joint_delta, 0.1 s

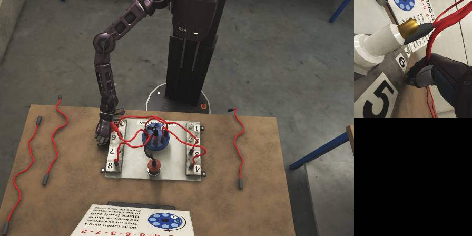R joints 61 39 -111 62 -40 -27 117, 625 -254 846, 48 -19 -85, 84 39 39, 8, tips 12 29 106, 19 47 106, 1 51 108, -8 33 55, -18 33 50. Torso joints 778. Base. Camera 990 124 2069, -44 -5 -90, -29 95 8

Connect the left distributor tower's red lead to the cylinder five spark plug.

R544529480554561520454492t501524490i498488495m502488494r500500499l500500500 B500500500
